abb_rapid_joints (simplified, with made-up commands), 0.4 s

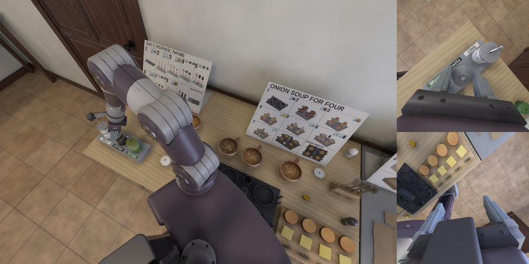R joints 38 -12 15 132 -1 44 -38, 238 -331 1174, 0 -1 -100, 0 -100 1, 94. L joints 103 31 34 87 -61 23 -69, -120 612 997, -39 17 -90, 38 92 1, 49. Torso joints 831. Base. Head 55 60. Camera -23 56 1690, 29 41 -87, 82 -57 0
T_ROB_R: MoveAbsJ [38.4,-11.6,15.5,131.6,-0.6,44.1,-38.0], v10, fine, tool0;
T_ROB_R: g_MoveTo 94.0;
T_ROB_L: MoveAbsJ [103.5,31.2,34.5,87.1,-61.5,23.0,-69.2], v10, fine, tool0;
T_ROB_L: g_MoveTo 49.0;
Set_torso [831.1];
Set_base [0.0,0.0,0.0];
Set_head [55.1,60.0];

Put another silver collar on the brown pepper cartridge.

T_ROB_R: MoveAbsJ [38.3,-11.6,15.5,131.6,-0.6,44.1,-37.9], v10, fine, tool0;
T_ROB_L: MoveAbsJ [103.7,31.7,33.9,87.3,-60.7,22.6,-70.1], v10, fine, tool0;
T_ROB_L: g_MoveTo 61.9;
Set_base [0.1,-0.1,0.0];
Set_head [54.9,59.9];
